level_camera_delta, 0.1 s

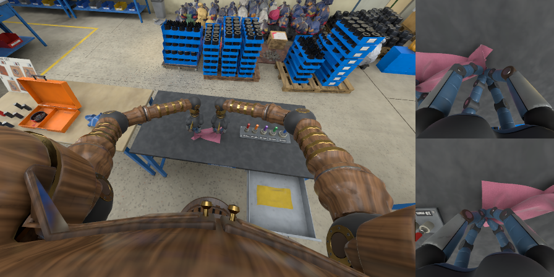R 95 886 579, 6 100 -4, -55 6 83, 7, tips 0 -4 178, 9 5 178, 0 22 173, -14 4 177. L -96 878 595, -6 100 2, -83 -4 -55, 0, tips 0 12 177, 20 2 179, 2 -3 181, -10 2 181. Base. Camera 1744, 0 86 50, 100 0 0

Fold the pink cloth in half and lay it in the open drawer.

R500489500499500500493t500514491i479495486m500496498r518496489 L500497500500500500500t500488493i479498488m498523486r527497483 B500500500
